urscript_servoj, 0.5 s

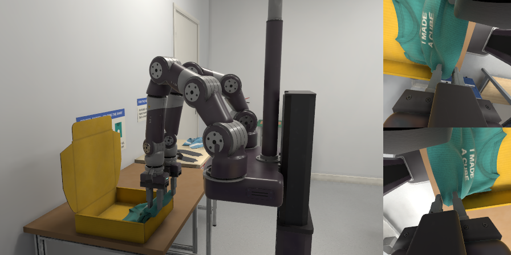R joints -25 23 37 108 1 11 -66, 338 -58 118, 0 1 -100, 100 0 0, 27. L joints -22 32 22 120 -2 6 -65, 340 79 119, 1 0 -100, -100 -1 -1, 27. Torso joints 764. Base. Camera -90 1015 580, 29 -94 -16, -96 -29 0
servoj([-0.4386, 0.4064, 0.6527, 1.8855, 0.0234, 0.1929, -1.1595]) # right
rq_move(180) # right
servoj([-0.3775, 0.5523, 0.3878, 2.0874, -0.0425, 0.1034, -1.1378]) # left
rq_move(181) # left
set_torso([0.764])
set_base([0.000, 0.000, 0.0000])

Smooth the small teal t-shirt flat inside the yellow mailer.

servoj([-0.4474, 0.3516, 0.6414, 1.9282, 0.0206, 0.2162, -1.1472]) # right
rq_move(164) # right
servoj([-0.3854, 0.4976, 0.3774, 2.1284, -0.0333, 0.1274, -1.1391]) # left
rq_move(164) # left
set_base([0.000, 0.000, 0.0001])
